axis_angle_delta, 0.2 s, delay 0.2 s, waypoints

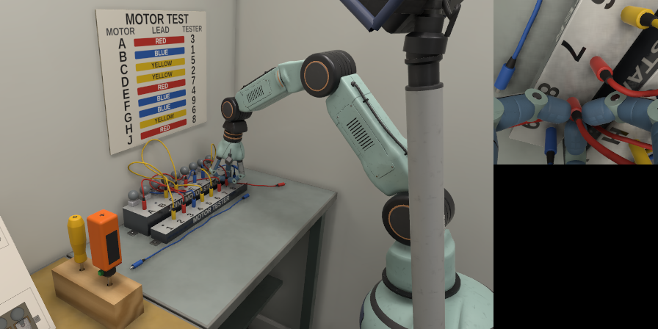R 561 -124 56, 14 0 -99, 99 0 14, 8, tips 0 -13 132, 10 8 132, -8 5 130. Base. Camera -106 853 587, 48 -79 -37, -85 -53 3

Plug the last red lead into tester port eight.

position: 0.4 -0.7 -0.1; rotation: -0.77 0.58 0.27 0.1; gripper: 0.7; thumb: 0.0 0.1 0.0; index: -0.1 -0.2 0.0; middle: -0.1 0.1 0.1
base: 0.0 0.0 0.0
